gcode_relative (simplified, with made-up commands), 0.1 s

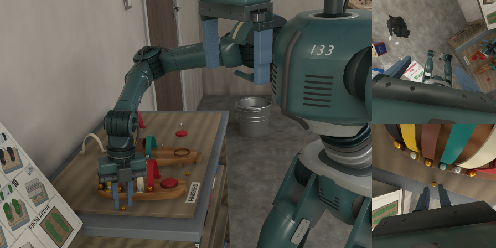R 466 -240 40, 10 -2 -100, -98 17 -10, 22. L 390 146 443, 0 0 -100, 0 -100 0, 110. Base. Camera 745 638 605, -44 -81 -38, -86 50 -7

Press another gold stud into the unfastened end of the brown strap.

T1 G91 G1 X0.2 Y0.2 Z-3.2
